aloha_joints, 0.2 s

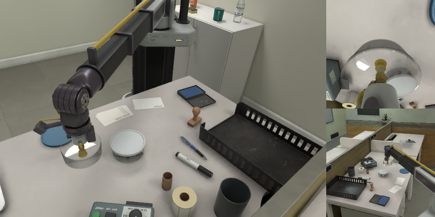R joints 20 89 250 227 0 -88 -123, 951 -322 76, 0 0 -100, -97 -22 0, 0. Torso joints 541. Camera 1437 -188 599, -79 15 -60, 14 99 6
[0.343, 1.548, 0.250, 0.227, 0.000, -1.543, -2.140, 0.00, 0.541]

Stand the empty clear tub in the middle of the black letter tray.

[0.311, 1.593, 0.243, 0.220, 0.000, -1.589, -2.108, 0.00, 0.541]
